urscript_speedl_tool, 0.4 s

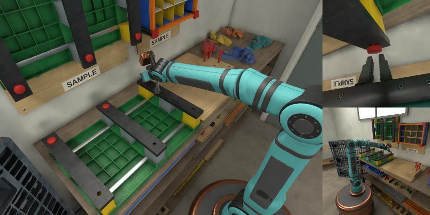R -78 628 881, -40 62 68, -86 0 -51, 13. Camera 788, 0 70 72, 100 -1 0

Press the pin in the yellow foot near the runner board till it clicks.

speedl(in_tool([0.032, -0.001, 0.027, 0.00, 0.03, 0.00]), a=5)
rq_move(224)
